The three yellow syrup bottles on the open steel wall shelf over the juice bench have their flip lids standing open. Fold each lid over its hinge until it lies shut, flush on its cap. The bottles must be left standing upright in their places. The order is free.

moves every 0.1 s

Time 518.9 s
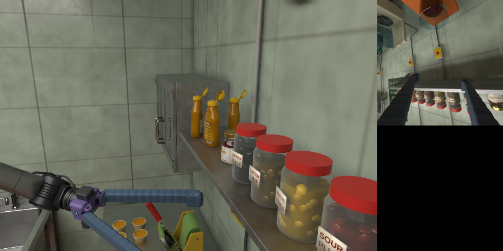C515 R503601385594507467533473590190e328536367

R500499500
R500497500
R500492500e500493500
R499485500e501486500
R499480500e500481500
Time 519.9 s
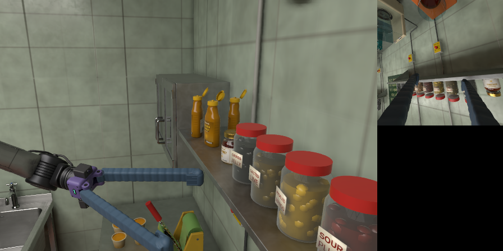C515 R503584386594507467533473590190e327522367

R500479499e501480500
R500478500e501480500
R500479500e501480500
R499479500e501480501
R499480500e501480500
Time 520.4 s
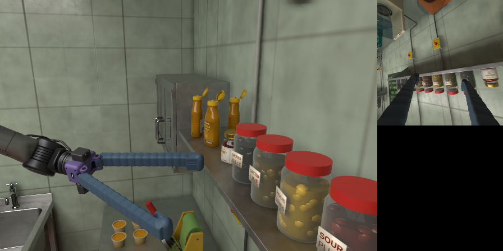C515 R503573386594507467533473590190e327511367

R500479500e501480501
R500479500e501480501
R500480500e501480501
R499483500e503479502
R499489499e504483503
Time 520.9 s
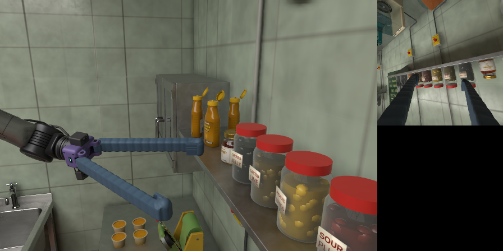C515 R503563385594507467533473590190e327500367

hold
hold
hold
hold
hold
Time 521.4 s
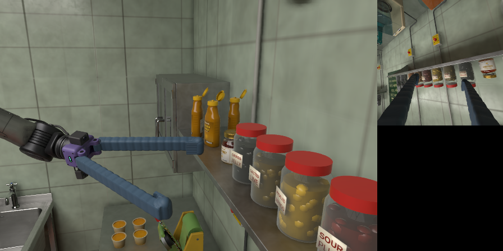C515 R503563385594507467533473590190e328498367

R501497502502500500500
R501494504504501500476
R502487508508503500500
R503482513513505499460
R504480517517506499500
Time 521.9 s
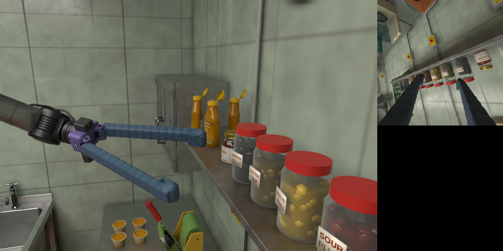C515 R504557390592512463538459583143e330498367

R504480518518506500470
R503480517519505500500
R503481517519505500469
R503482517518505500500
R504483519518505500469
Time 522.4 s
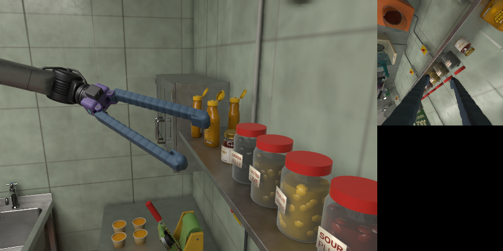C515 R506548400587528460548434558091e335497370

R504483518518505501500
R503483516518505501500
R503484517518504501500
R503485518518504501500
R503485518518504501500
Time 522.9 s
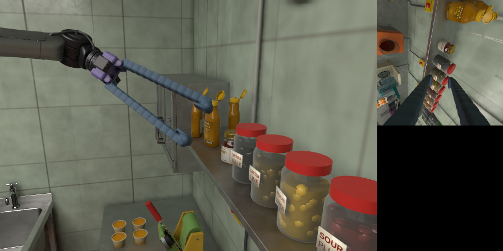C515 R508540410582545464555421526072e340497375

R504486520518504502500
R504486521518503503500
R504486521518503502500
R504486522519503502500
R504486524520503503500
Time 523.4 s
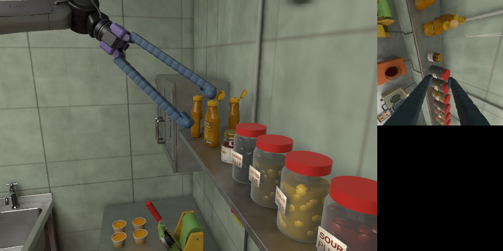C515 R511533422576561478561421492072e347497381

R505487526520502504500
R506487528521501505500
R506487531522501505500
R507487534523501506500
R508489539525499507500
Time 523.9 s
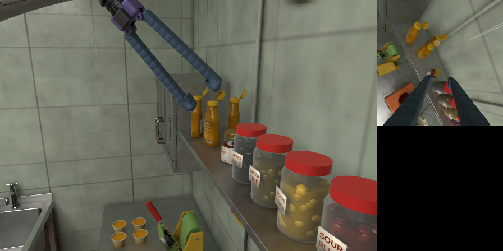C515 R514526440567574505569440460072e358497387

R510490544527498508500
R510492545527497510500
R510494548527495511500
R511498548526494511500
R511500545525494512500
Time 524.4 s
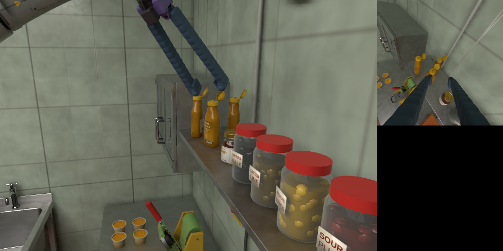C515 R520524465549575545581480444072e377501390

R509501540523494511500
R509503534520494510500
R506503526517495509500
R505503520513496507500
R503503514510496505500
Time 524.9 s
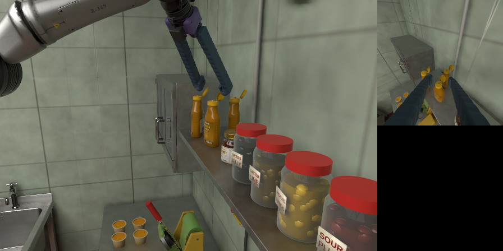C515 R524526481532564569586511450072e394506389

R501501509507497504500
R500500504504499502500
R499499503
R497498502501500500500
hold
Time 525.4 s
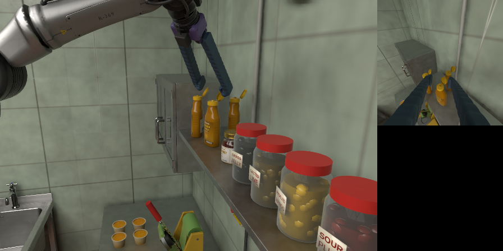C515 R525526483529561573586516452072e397507388

hold
hold
hold
hold
R498498499
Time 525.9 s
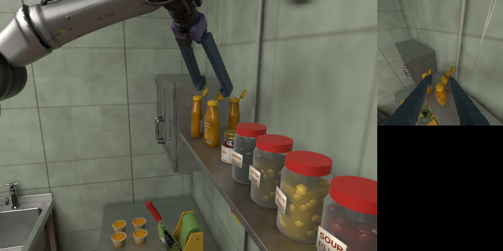C515 R525527483529561573586516452072e397507388

R497497499
hold
hold
hold
R500499500
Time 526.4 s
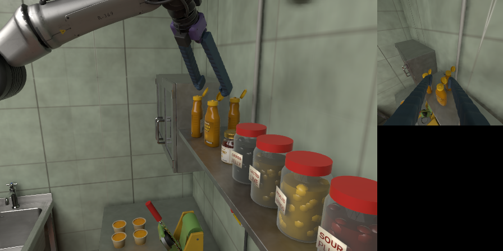C515 R524526483529561573586516452072e397507388

R501502502
R503505506
R507510512
R510515516
R511517519
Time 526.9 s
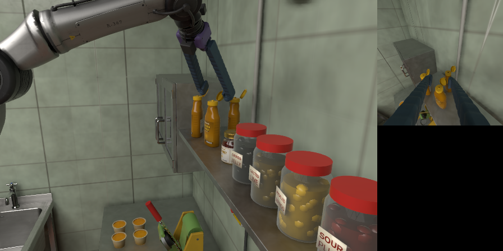C515 R528532489529562573586517452072e399508390

R509516518
R505511514
R501505508
R496496501
R492489497
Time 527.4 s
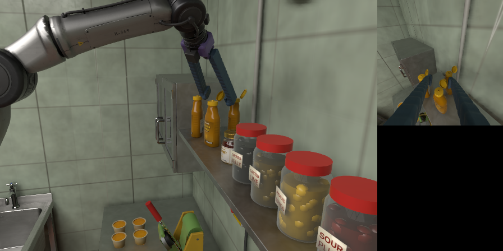C515 R530536494529561573586517452072e401509392

R488484494
R486482493
R485483493
R485486493
R483488496
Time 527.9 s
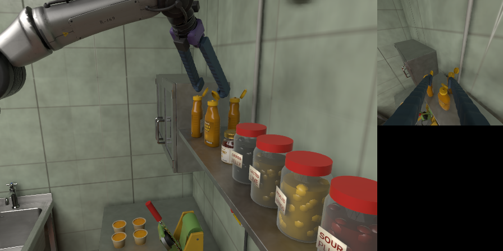C515 R523528490529561573586516452072e395507391

R481488500
R482492503
R485497505
R489504503
R492508501
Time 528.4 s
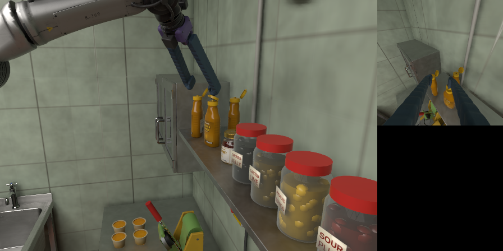C515 R515528492529561573586516452072e387504390

R495509500
R498508500
R500505500
hold
hold
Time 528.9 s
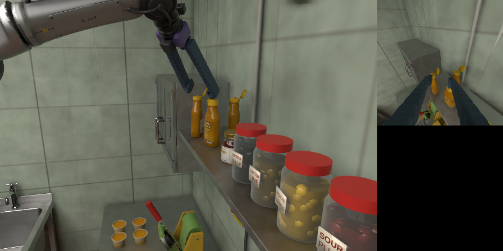C515 R514530492530561573586516452072e385503389

hold
R501498500500502501500
R503494500501504500500
R511489502503509499500
R520485503504513498500
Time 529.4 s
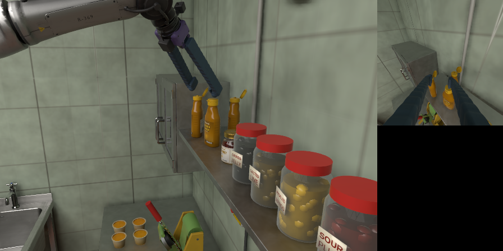C515 R518527493537559572582517445072e382502389

R531489505504515497500
R542497507504516497500
R546501507504516497500
R541501506504514496500
R531500504504512496500
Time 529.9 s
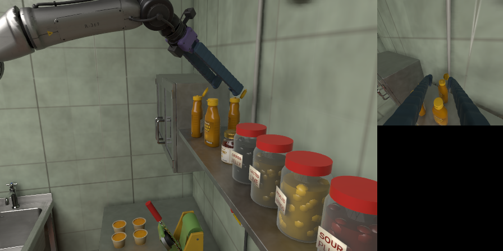C515 R540527496557553563565518426072e383503393

R521499502503510497500
R512498501502507498500
R505498501501504498500
R501498500
hold
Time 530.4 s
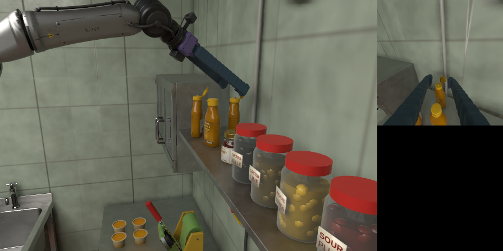C515 R545527497563550559559518422072e382503394

hold
hold
hold
R499498499
R501500501
R505505504
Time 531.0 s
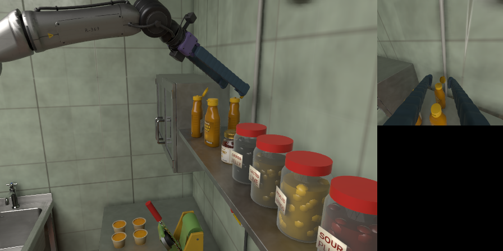C515 R545527497563550559559518422072e382503394

R512512510
R519519516
R519520518
R513514514
R504503508
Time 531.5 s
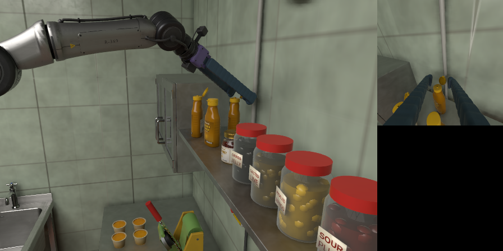C515 R554537505563550559559518421072e390506399

R498491505
R495486505
R493485505
R488484502
R483484500
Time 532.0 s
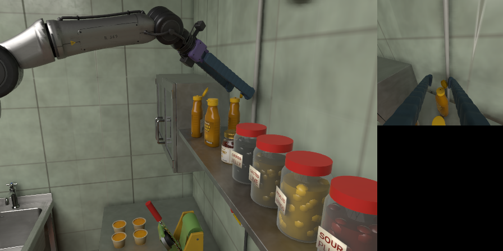C515 R552531507563550559559518421072e389506400

R481485502
R482486507
R485491510
R489496510
R491500508
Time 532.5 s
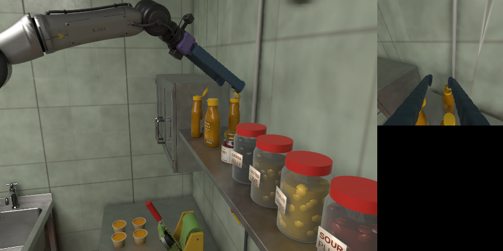C515 R543526511563550559559518421072e384504400

R492505505
R494509502
R497509501
R499507500
hold
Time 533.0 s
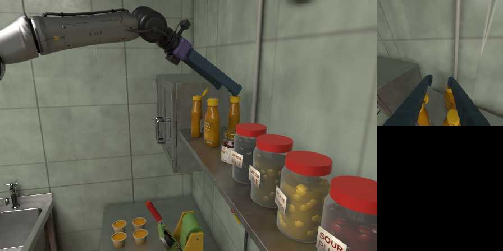C515 R541530512564549559559518421072e381503399

hold
hold
R500502500
R500500500500500501500
R499497500500501502500
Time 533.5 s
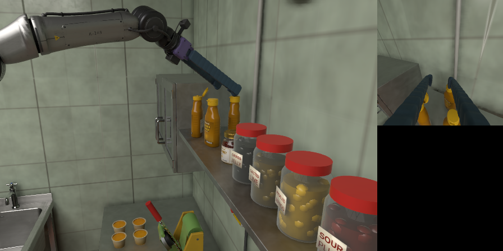C515 R541530512564550559559517421072e382503399

R490493501498504504500
R472487500496507506500
R456486499495509507500
R447493497495509507500
R451500497495508506500
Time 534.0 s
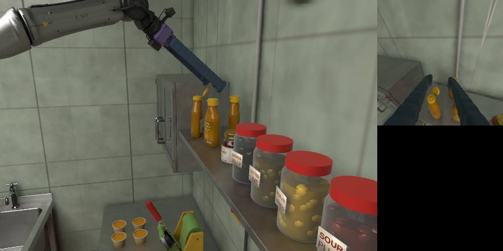C515 R525526512565560547547517414072e375502402

R461502498495507506500
R474502499497505505500
R487501500498502503500
R494500499
hold
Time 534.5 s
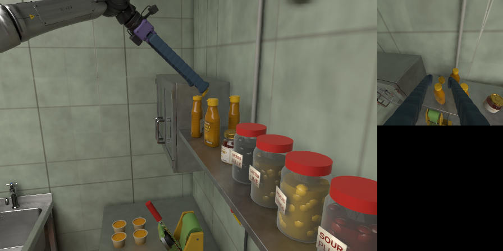C515 R512527511565566539539515409072e371501403

R499499500500500501500
hold
hold
hold
hold
R500499500
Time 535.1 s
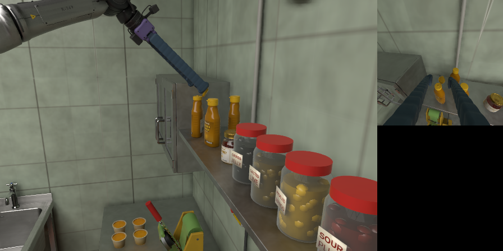C515 R512527511564566539539516409072e371502404

hold
hold
hold
R503502504
R510508508
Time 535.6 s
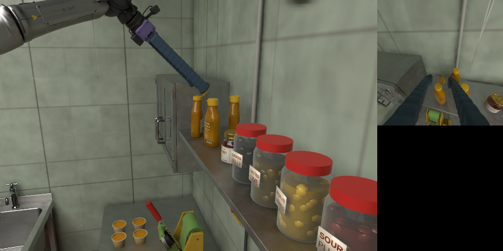C515 R513528513564566539539516409072e372502404

R520518514
R525523517
R521519514
R511511508
R499498503
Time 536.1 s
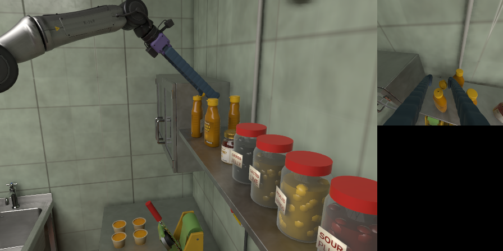C515 R523537519564567539539516409072e380505411

R491489501
R487484502
R486483503
R485484502
R483485502
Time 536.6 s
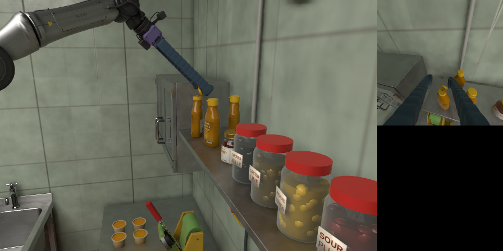C515 R517530521564566539539516409072e377505411

R483487506
R485488510
R489493513
R492498513
R493504509
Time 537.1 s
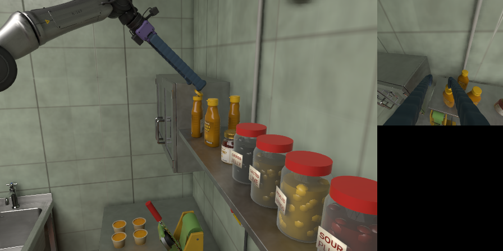C515 R510527526564566539539515409072e376505414

R494508505
R496509502
R498508500
R500505499
hold
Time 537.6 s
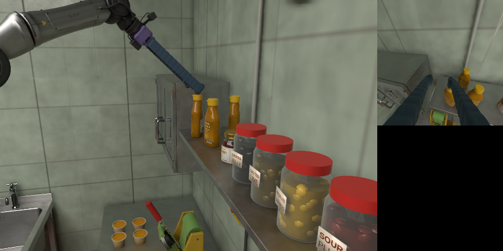C515 R509530527565566539539515409072e374504412

R500503500
hold
R500502500
R498498499
R496491498
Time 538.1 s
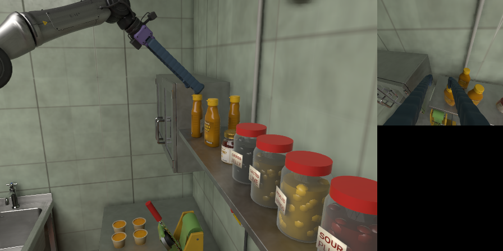C515 R509530527564566538539515409072e374504413

R493478497
R488468495500500500540
R486466495500500500540
R486468495500500500540
R485469495500500500540
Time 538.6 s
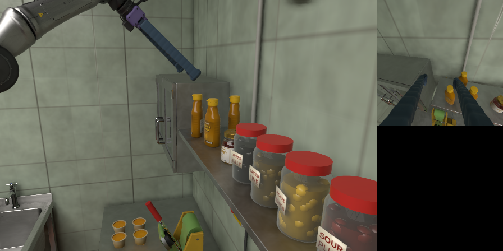C515 R502514524564566539539515409125e376506416

R483469494500500500540
R480469492500500500540
R477470491500500500532
R472473489
R466475488
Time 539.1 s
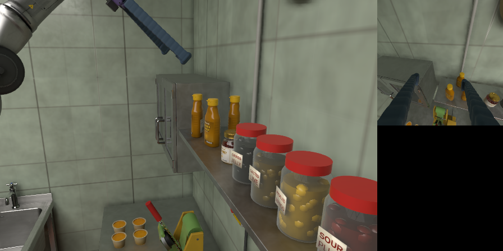C515 R490498520564566539539516409190e376507420

R466481487
R471488488
R482494492
R491498497
R497499500
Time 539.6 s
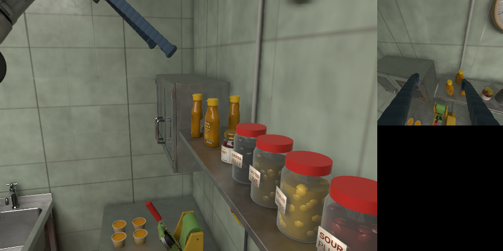C515 R479493516564566539539515409190e369504415

hold
hold
hold
hold
hold
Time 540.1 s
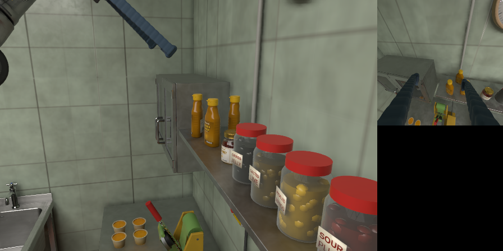C515 R479494516564566539539516409190e369504415

hold
hold
hold
hold
hold
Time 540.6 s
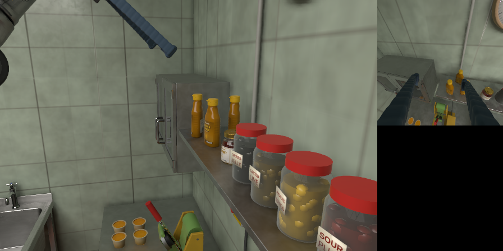C515 R479494516564566539539515409190e369504415

done
